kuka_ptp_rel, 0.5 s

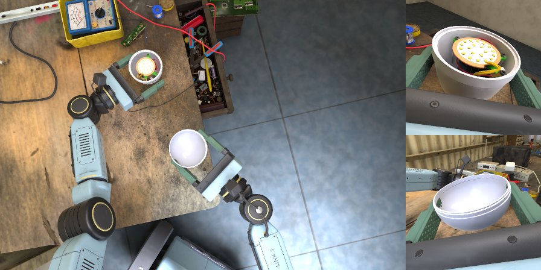R joints 43 -10 -57 54 -57 29 -107, 481 268 190, 18 98 0, 96 -18 23, 84. L joints 39 19 54 33 64 -65 75, 611 489 77, 93 -34 -17, -34 -94 1, 96. Torso joints 309. Camera 454 202 1010, 9 7 -99, 53 -85 -1

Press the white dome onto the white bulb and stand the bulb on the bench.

R: PTP_REL {A1 0.01, A2 -0.04, A3 0.00, A4 -0.05, A5 0.00, A6 0.01, A7 -0.02}
R: GRIP(74.5)
L: PTP_REL {A1 0.40, A2 0.36, A3 -0.16, A4 -0.77, A5 -0.18, A6 0.18, A7 0.22}
L: GRIP(44.5)
